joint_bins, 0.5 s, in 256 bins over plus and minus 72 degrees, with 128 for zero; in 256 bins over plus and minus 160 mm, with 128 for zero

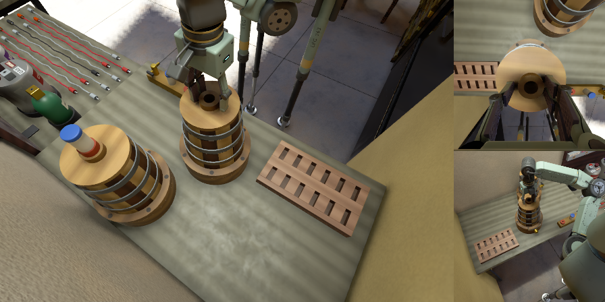R joints 63 116 -66 104 -58 104 61, 639 -19 280, 0 0 -100, -17 -99 0, 56. Torso joints 608. Base. Camera 914 147 652, -41 -19 -89, -41 91 -1

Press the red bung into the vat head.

126 133 132 120 132 134 126 120 128 128 128 128
